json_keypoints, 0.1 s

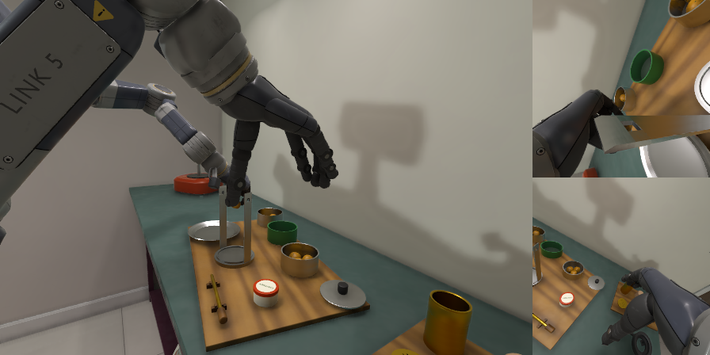R 516 -198 291, 11 21 -97, 95 26 16, 96, tips 15 -12 123, 21 106 124, 4 106 125, -13 107 122, -28 104 102. L 529 294 126, -2 50 -87, -100 -8 -2, 15, tips 15 -25 124, 15 -67 126, 7 -45 63, -10 -42 56, -22 -41 51. Base. Camera 427 -509 360, 24 95 -18, 97 -24 2
{"right": {"points": [503.4, -222.7, 407.7, 461.2, -213.2, 281.6, 571.6, -182.7, 300.4], "thumb": [14.9, -12.0, 123.1], "index": [21.1, 105.6, 124.2], "middle": [3.9, 106.3, 125.3], "ring": [-12.6, 106.7, 121.6], "little": [-28.2, 104.4, 102.2]}, "left": {"points": [531.2, 233.8, 229.6, 511.5, 292.4, 125.2, 546.6, 295.2, 126.1], "thumb": [15.2, -25.4, 124.2], "index": [15.1, -66.6, 125.7], "middle": [6.9, -44.6, 62.9], "ring": [-9.7, -41.8, 56.3], "little": [-21.5, -40.5, 51.5]}, "base": [0.0, 0.0, 0.000]}

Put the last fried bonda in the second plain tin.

{"right": {"points": [503.2, -222.6, 407.7, 461.2, -213.0, 281.6, 571.5, -182.6, 300.5]}, "left": {"points": [579.9, 261.6, 237.0, 559.5, 317.5, 132.3, 579.0, 321.8, 132.7], "thumb": [15.9, -34.1, 122.5], "index": [16.2, -58.2, 123.9], "middle": [6.9, -44.7, 62.7], "ring": [-10.7, -42.7, 55.5], "little": [-21.3, -41.0, 51.0]}, "base": [-0.1, -0.3, 0.000]}
